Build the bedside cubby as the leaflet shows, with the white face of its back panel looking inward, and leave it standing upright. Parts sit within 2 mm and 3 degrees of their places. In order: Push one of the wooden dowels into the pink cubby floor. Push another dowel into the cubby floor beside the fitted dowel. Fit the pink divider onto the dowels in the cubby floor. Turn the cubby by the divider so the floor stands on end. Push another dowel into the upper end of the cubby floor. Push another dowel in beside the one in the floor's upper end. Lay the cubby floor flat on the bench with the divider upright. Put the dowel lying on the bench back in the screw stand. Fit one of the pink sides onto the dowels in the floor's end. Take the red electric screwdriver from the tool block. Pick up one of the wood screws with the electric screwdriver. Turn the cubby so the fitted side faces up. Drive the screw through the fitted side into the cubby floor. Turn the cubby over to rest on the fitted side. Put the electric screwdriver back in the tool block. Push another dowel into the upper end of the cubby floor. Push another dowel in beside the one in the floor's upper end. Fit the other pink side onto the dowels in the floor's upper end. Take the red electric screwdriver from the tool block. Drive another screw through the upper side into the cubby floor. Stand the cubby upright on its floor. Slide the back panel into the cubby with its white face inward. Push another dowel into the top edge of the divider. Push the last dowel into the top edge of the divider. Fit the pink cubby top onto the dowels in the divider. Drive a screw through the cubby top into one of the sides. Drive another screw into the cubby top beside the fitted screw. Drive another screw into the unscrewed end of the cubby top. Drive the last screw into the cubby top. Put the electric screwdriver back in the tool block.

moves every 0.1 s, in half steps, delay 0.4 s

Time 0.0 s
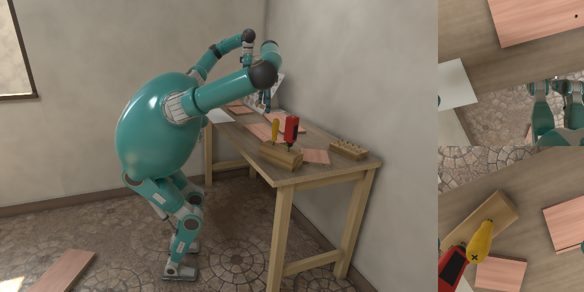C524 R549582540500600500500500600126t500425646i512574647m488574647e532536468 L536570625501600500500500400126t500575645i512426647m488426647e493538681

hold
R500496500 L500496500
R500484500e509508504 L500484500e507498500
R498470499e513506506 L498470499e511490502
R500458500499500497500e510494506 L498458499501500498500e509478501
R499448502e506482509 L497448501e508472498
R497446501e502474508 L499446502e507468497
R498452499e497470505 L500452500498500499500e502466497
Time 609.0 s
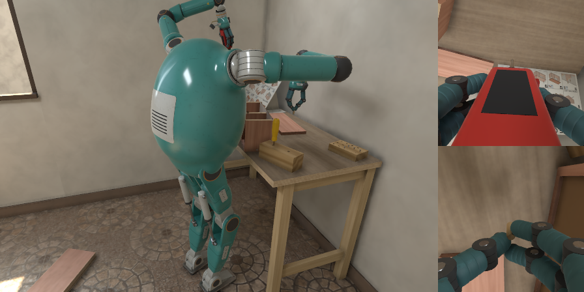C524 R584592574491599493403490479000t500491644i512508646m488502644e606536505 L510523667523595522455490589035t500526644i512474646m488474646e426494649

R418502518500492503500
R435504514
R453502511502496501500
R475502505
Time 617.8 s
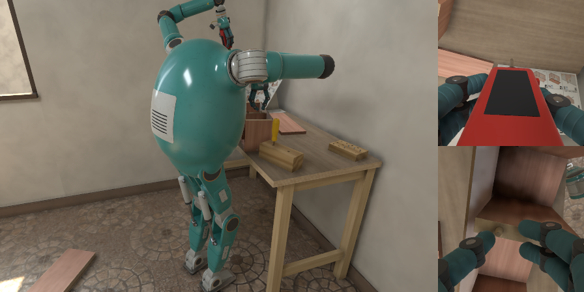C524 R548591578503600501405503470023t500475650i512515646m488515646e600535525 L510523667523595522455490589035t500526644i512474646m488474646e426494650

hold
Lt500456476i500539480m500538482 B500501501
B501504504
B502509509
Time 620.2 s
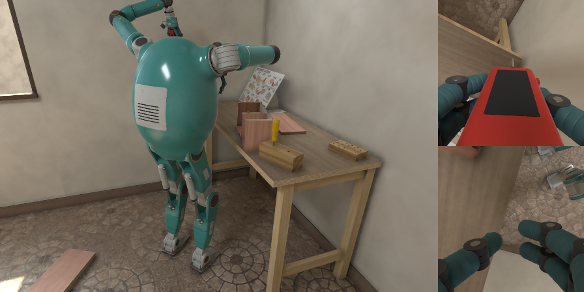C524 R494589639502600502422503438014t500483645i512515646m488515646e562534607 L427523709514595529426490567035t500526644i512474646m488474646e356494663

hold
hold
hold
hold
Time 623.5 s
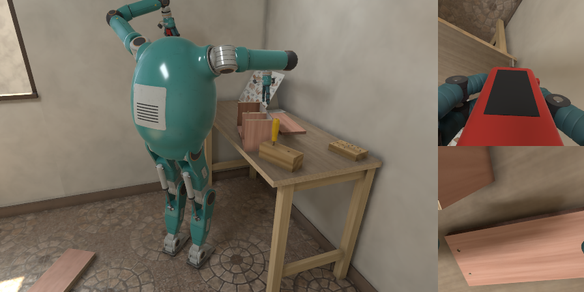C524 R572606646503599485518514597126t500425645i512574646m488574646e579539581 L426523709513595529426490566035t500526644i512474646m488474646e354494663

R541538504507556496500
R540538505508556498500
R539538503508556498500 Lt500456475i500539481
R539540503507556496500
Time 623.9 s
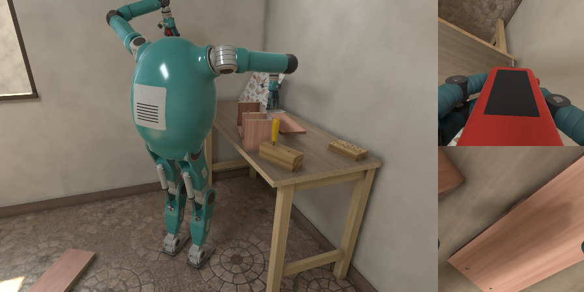C524 R583616648500599490562508578126t500425645i512574646m488574646e580542580 L425523709513595529426490566035t500526644i512474646m488474646e354494663

R537538504507554496500
R531534503507548496500
R529530502505540497500
R522524502506532499500
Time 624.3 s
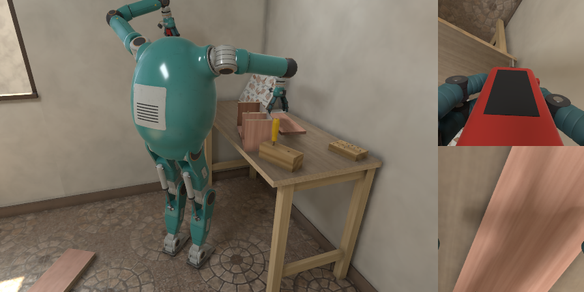C524 R590623648499600495587504550126t500425645i512574646m488574646e579548579 L426523709513595529426490566035t500526644i512474646m488474646e354494663

R515516503503524498500
R509508500502514499500
hold
hold
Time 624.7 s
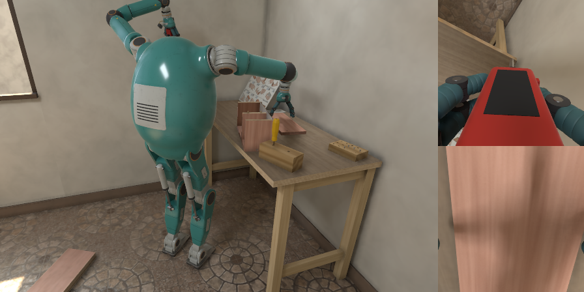C524 R596630649499600499598501520126t500425645i512574646m488574646e578552579 L426523709513595529426490566035t500526644i512474646m488474646e354494663

hold
hold
Rt500498500i500502500m500502500
Rt500491495i500509496m500509496
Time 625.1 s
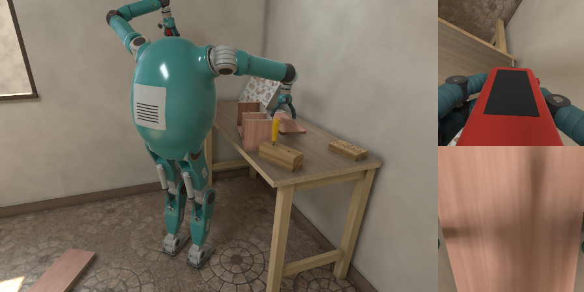C524 R597631649500600500599500514126t500425645i512574646m488574646e578552579 L425523709513595529426490566035t500526644i512474646m488474646e354494663

Rt500482489i500519490m500519490
Rt500478483i500524485m500524485
Rt500482485i500520486m500520486
hold
Rt500495495
Rm500502498
hold
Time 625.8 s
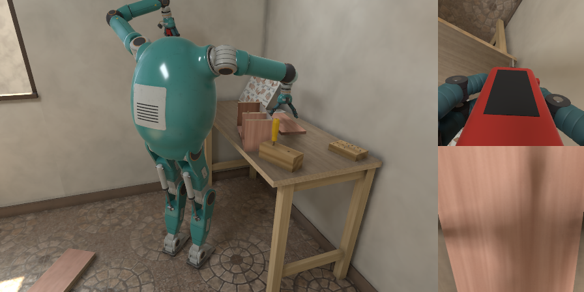C524 R597631649500600500599500514126t500405633i512595635m488595635e578552579 L425523709513595529426490566035t500526644i512474646m488474646e354494663

R500500500500498500500t500509507i500491505m500491505
R500502500t500512510i500487508m500487508
R500502500500498500500t500511509i500488507m500488507
Rt500502502i500499501m500499501
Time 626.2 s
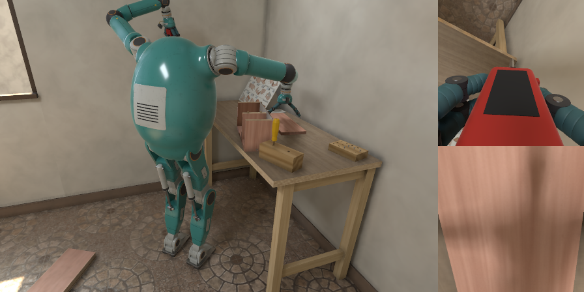C524 R597631649500600500599500514126t500398626i512602629m488602629e578552579 L426523709513595529426490566035t500526644i512474646m488474646e354494663

Rt500501501i500499500m500499500
Rt500502501i500496502m500496502
Rt500508505i500491505m500491505
Rt500501501i500499501m500499501
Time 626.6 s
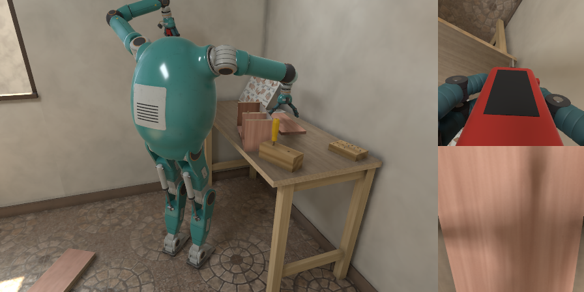C524 R597631649500600500599500516126t500408634i512591636m488592636e578553579 L426523709513595529426490566035t500526644i512474646m488474646e354494663

Rt500504503i500497502m500496502
Rt500497499i500503499m500503499
Rt500498499i500502499
R500502500
R500506500
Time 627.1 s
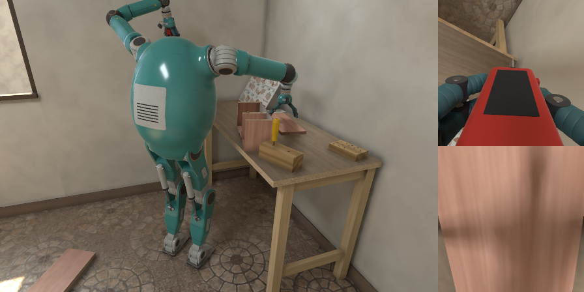C524 R597631649500600500599500516126t500411637i512588638m488588638e578553579 L425523709513595529426490566035t500526644i512474646m488474646e354494663

R500510500
R500512500499500498500
R500512500
R500510500e499498503
R499510498
R500510500
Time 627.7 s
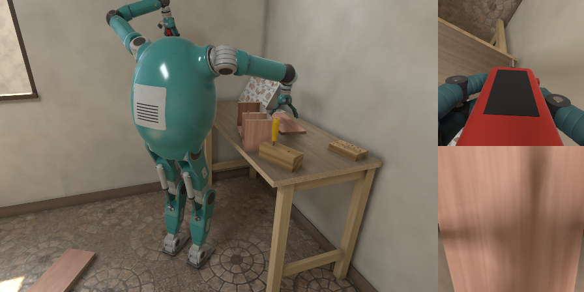C524 R597633649500600500599500516126t500410636i512588638m488589638e577554580 L425523709513595529426490566035t500526644i512474646m488474646e354494663

R500510500
R500510500
R500510500
R500510500
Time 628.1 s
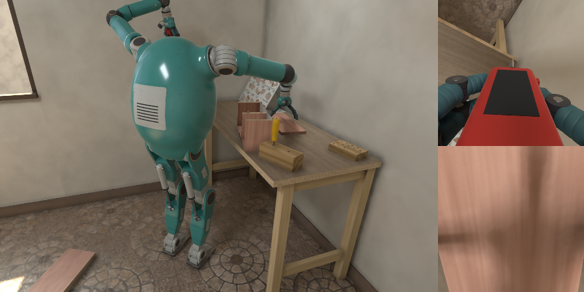C524 R597635649500600500599500516126t500410636i512588638m488589638e577554581 L426523709513595529426490566035t500526644i512474646m488474646e354494663

R502510499
R502510499
R500508500
hold
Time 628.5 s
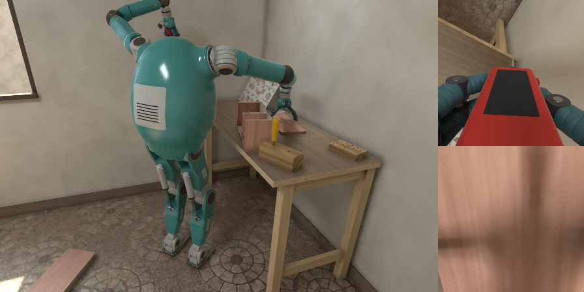C524 R597637649500600500599500516126t500410636i512588638m488589638e576555581 L425523709513595529426490566035t500526644i512474646m488474646e354494663

hold
R500500500
hold
Rt500509506i500491506m500489507
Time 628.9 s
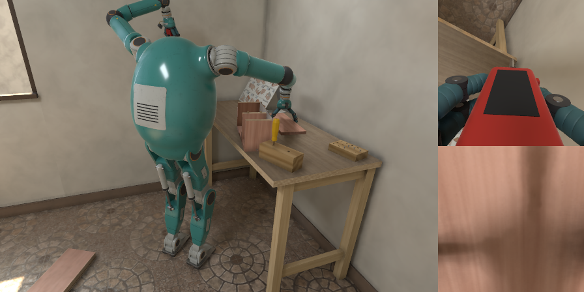C524 R597639649500600500599500516126t500410636i512588638m488589638e576556582 L426523709513595529426490566035t500526644i512474646m488474646e354494663

Rt500512508i500488508m500486509
Rt500512508i500488508m500486508
Rt500507503i500499500m500497501
Rt500504501i500497500m500495501
R500504500t500509503i500493502m500491503
R500504500t500512505i500488505m500486506
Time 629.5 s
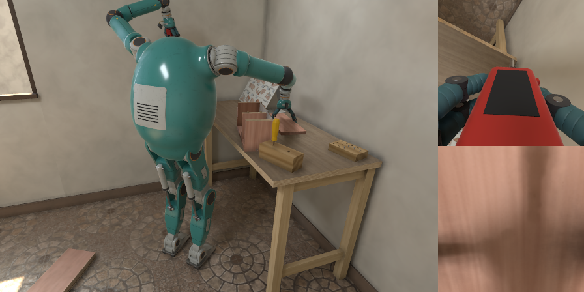C524 R598639649501600500599500516126t500417642i512582643m488581643e576556581 L425523709513595529426490566035t500526644i512474646m488474646e354494663

Ri500490504m500487505
R499504498m500488505
hold
hold
R499506498
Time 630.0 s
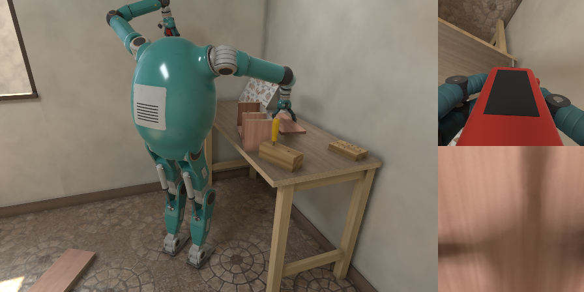C524 R598639649501600500599499516126t500418641i512580642m488580643e576556582 L425523709513595529426490566035t500526644i512474646m488474646e354494663

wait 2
R499506494500494500500
R499504482500482500500
R498504471500474500500
R496506465498470501500
R497506467498466501500
R499506473498466501500i500486506m500489504
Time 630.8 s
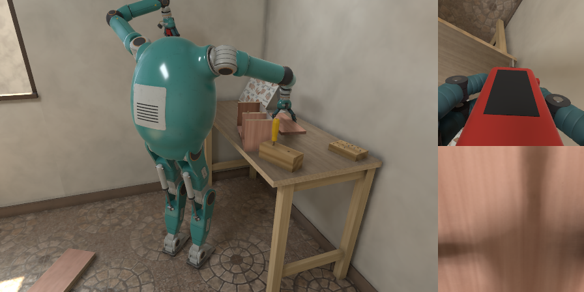C524 R598639648501600500598499521126t500418641i512581642m488580643e577556580 L425523709513595529426490566035t500526644i512474646m488474646e354494663

R501506481500464500500
R500506488500464500500
R499506494498462501500m500491504
R498506497498460501500
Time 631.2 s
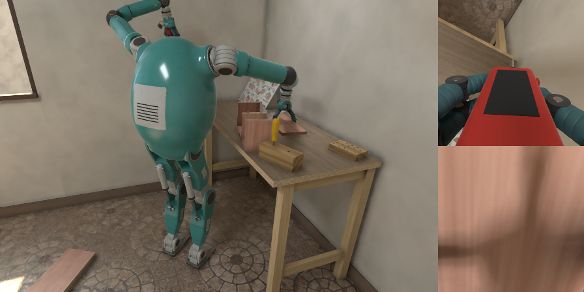C524 R597639643500600500592499539126t500417641i512584640m488580643e579555574 L425523709513595529426490566035t500526644i512474646m488474646e354494663

R498504497500460500500
R499504498500460500500
R491504505500460500500i500483507m500492503
R481504515500460500500
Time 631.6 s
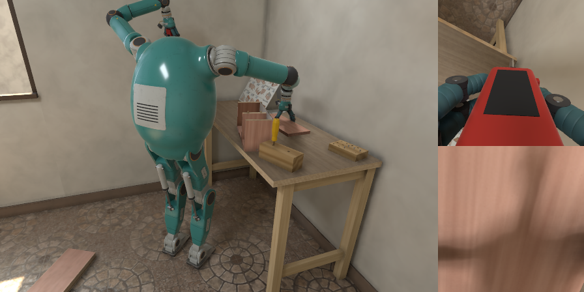C524 R597640641500600500580500560126t500416640i512585640m488580643e579555573 L425523709513595529426490566035t500526644i512474646m488474646e354494663

R468504529500462500500
R456504544498466501500
R448504550499470503500
R446504551500474500500
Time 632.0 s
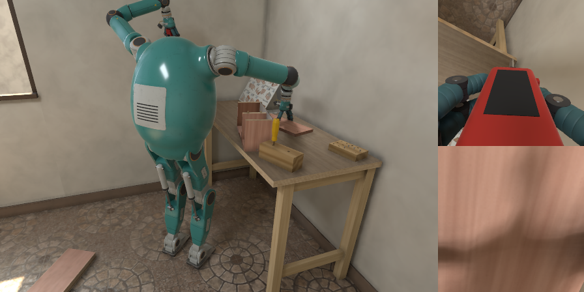C524 R597640642500600501566499575126t500415640i512585640m488580643e579555574 L426523709513595529426490566035t500526644i512474646m488474646e354494663

R445504549500476500500
R443504549499478503500t500516507i500482508m500494503
R439504546501482502500
R437504543500484500500
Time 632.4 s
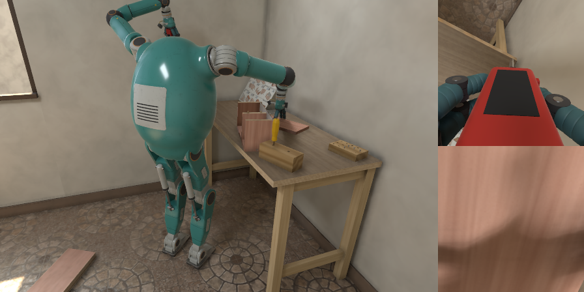C524 R589639650500600500550499587126t500415640i512585640m488580643e576557581 L426523709513595529426490566035t500526644i512474646m488474646e354494663

R435504535 Lt500455474
R432504530
R430504526
R430504526
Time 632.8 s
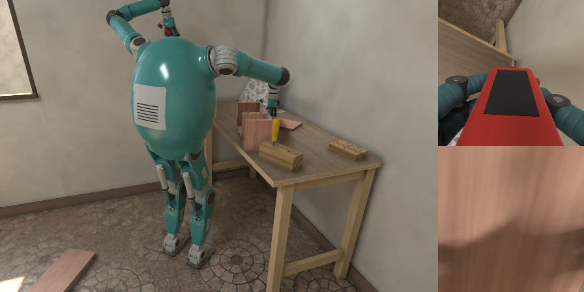C524 R577639660500600501540499592126t500415640i512584641m488580643e572558589 L426523709513595529426490566035t500526644i512474646m488474646e354494663

R430504526
R429504524
R429504524
R429504524
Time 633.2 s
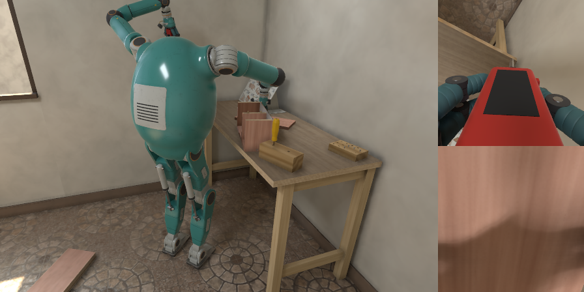C524 R563639667500600501537499593126t500417641i512582642m488580643e568560594 L426523709513595529426490566035t500526644i512474646m488474646e354494663

R430504523
R430504523
R431504525
R430504526t500514506i500487505
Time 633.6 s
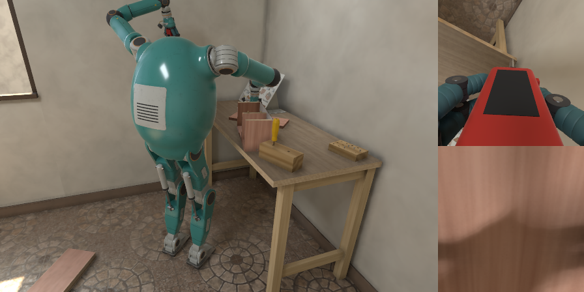C524 R551639671500600501537499593126t500417641i512582642m488580643e563561600 L426523709513595529426490566035t500526644i512474646m488474646e354494663

R429502524
R430502523
R430504523498496501500
R429504522500490500500
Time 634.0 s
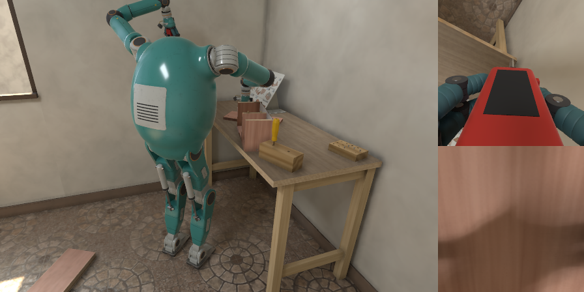C524 R537640676500600501537499593126t500417641i512581642m488580643e556563606 L426523709513595529426490566035t500526644i512474646m488474646e354494663

R436504518500484500500
R449504511500476500500
R461504504498468501500
R469504502499466503500i500484507
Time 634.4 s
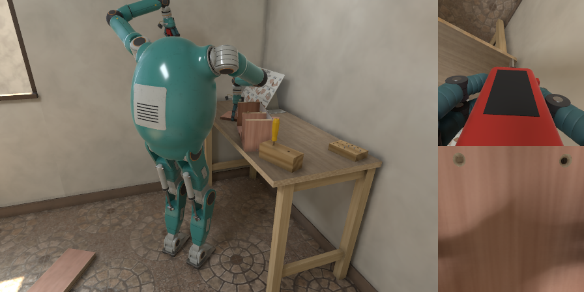C524 R524639681500600500535500594126t500418641i512582642m488581643e547564613 L426523709513595529426490566035t500526644i512474646m488474646e354494663

R473504501501466502500
R475504500500464500500i500481508
R476504498498462501500
R476504498498462501500m500494503
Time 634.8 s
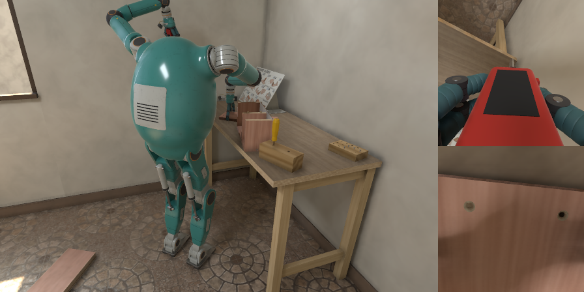C524 R515639683500600500518500598126t500417641i512585640m488581643e543564615 L426523709513595529426490566035t500526644i512474646m488474646e354494663

R477504499497462499500i500478509
R477504499497460499500
R476504498498460501500
R477504497498462501500i500479508m500494502
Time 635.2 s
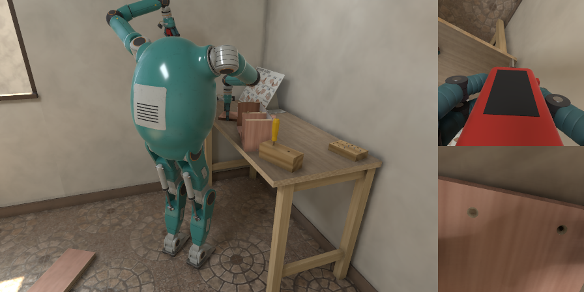C524 R511639683499600501496499600126t500415640i512586640m488581643e541564616 L426523709513595529426490566035t500526644i512474646m488474646e354494663

R477504499497460499500
R477504499497458499500i500479509m500496502
R477502499497460499500
R480502502499460498500
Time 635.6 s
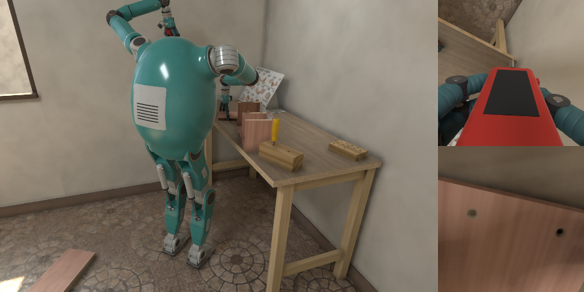C524 R507639683499600501471498596126t500414639i512586640m488581643e540564617 L426523709513595529426490566035t500526644i512474646m488474646e354494663

R480504502500460500500i500501500m500484508
R482506501497462499500t500515506i500497501m500480509
R482506501497464499500t500511505i500496502m500486506
R480504502500464500500t500513505i500492503m500489504
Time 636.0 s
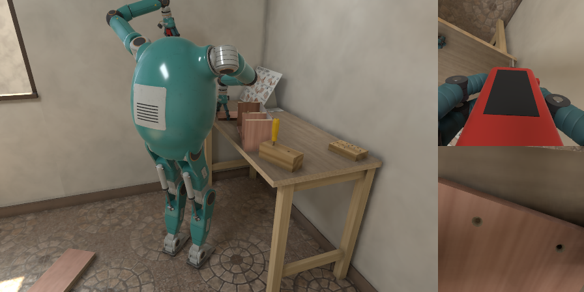C524 R502639683499600501448498585126t500418641i512571647m488587640e538563618 L425523709513595529426490566035t500526644i512474646m488474646e354494663

R481506499500464500500t500513505i500493503m500490503
R480506497500466500500t500513504i500493502m500490502
R481506499497466499500t500513504i500493502m500491501
R484506500497466499500
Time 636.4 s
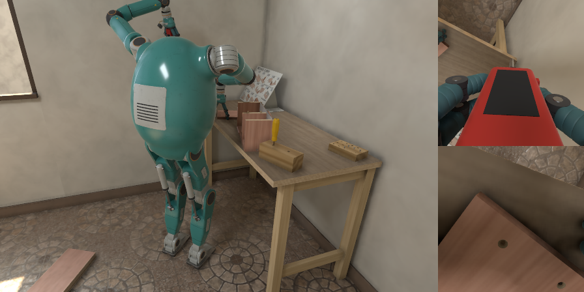C524 R498639683499600501428499570125t500427646i512569648m488569648e535563620 L425523709513595529426490566035t500526644i512474646m488474646e354494663

R487506498498466501500
R492506498500464500500t500510501i500496500m500495500
R496504500500464500500
R499504503500466500500t500510500i500497499m500495500
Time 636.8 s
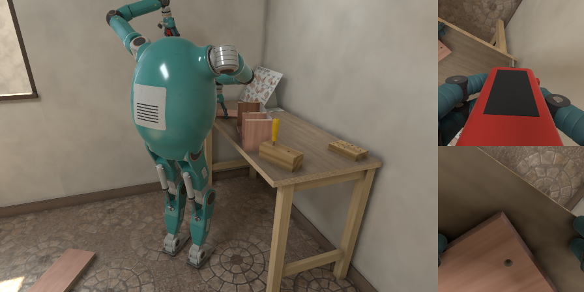C524 R495638683499600501415499553112t500433648i512563650m488562649e533562621 L426523709513595529426490566035t500526644i512474646m488474646e354494663

R499504503500466500500i500497499m500497500
R501504502501466502500t500503500i500501499m500502500
R501502502499466503500t500499499i500504499m500505499
R502504503499466503500t500489497i500510498m500510498
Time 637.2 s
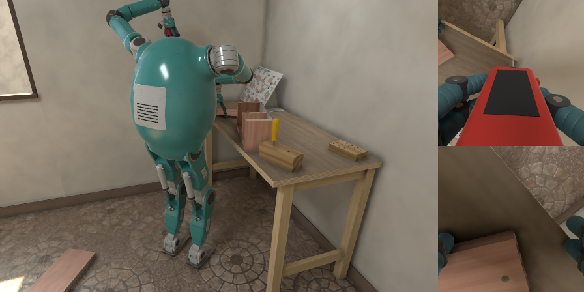C524 R494638683499600500405499531102t500439649i512558650m488558649e533562621 L425523709513595529426490566035t500526644i512474646m488474646e354494663

R500504504501466502500t500486496i500509498m500509498
R500500500500508500500t500487496
Rt500489497i500503499
Rt500498499 Li500538482
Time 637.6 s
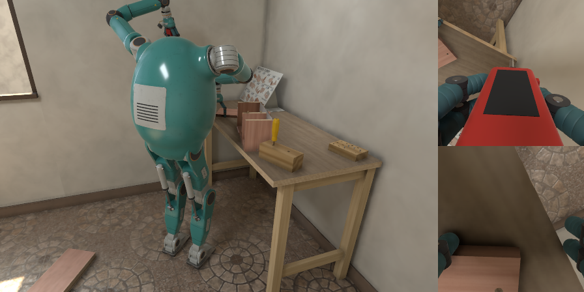C524 R493638683499600500400499504103t500440648i512561649m488561648e532561622 L425523709513595529426490566035t500526644i512474646m488474646e354494663

R499500498500498500500t500503501
Rt500505502
R502496499t500499501i500505499m500505499
R502478499t500489497i500514496m500514496
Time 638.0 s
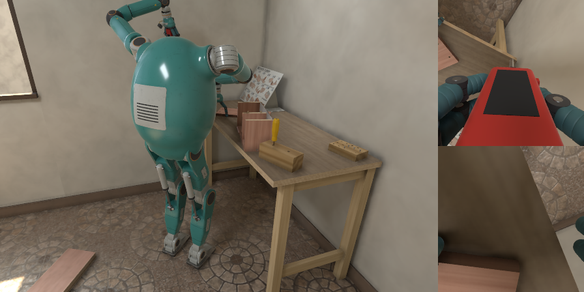C524 R494638683500600500400500508123t500426644i512566647m488567647e532562621 L425523709514595529426490566035t500526644i512474646m488474646e354494663

R500460500t500481491i500521491m500521491
R500452500
R499456498
R500462500
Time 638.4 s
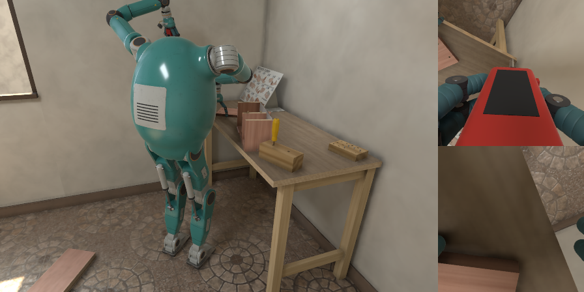C524 R494637683500600500400500507124t500428645i512569647m488569647e533561621 L425523709513595529426490566035t500526644i512474646m488474646e354494663

R500472500
R500484500
Ri500500499m500500499
hold
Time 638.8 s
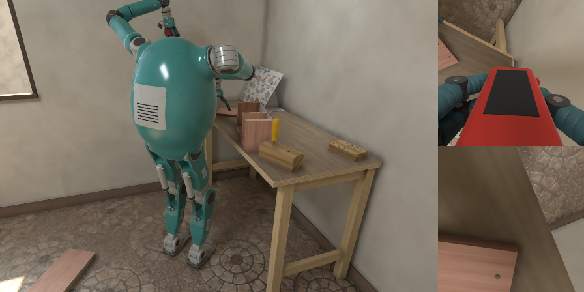C524 R493627683500600500400500507126t500411637i512588638m488588638e536556622 L425523709513595529426490566035t500526644i512474646m488474646e354494663

hold
hold
hold
B505501496
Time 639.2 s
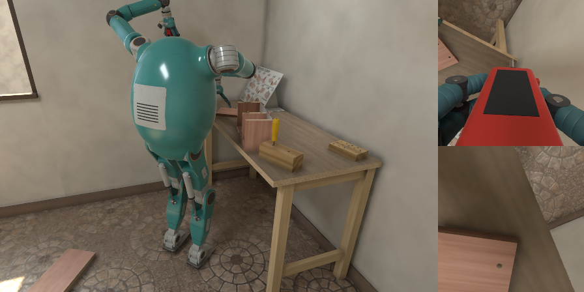C524 R494624683500600500400500507126t500411636i512588637m488588637e536555622 L425523709513595529426490566035t500526644i512474646m488474646e354494663

B518504485
B533508472
B542510465
R503506508 B541509467
B529507476
B512503489
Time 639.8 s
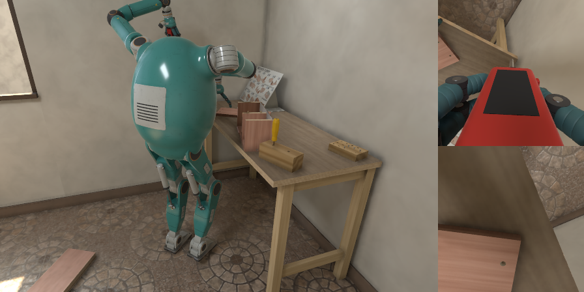C524 R498623685500600500401500510126t500411636i512588637m488588637e540555625 L430522713515594529428490568035t500526644i512474646m488474646e360494674

hold
hold
hold
hold
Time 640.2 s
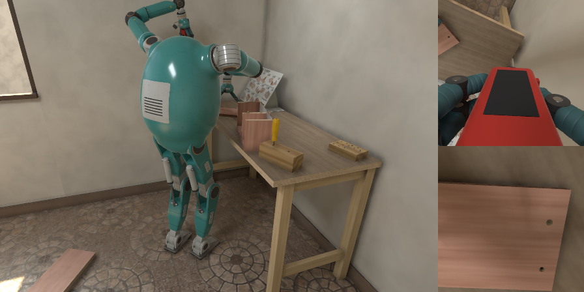C524 R513625698499600499402499519126t500411636i512588637m488588637e548555631 L449524732516595527434490575035t500526644i512474646m488474646e372494694

hold
hold
hold
hold
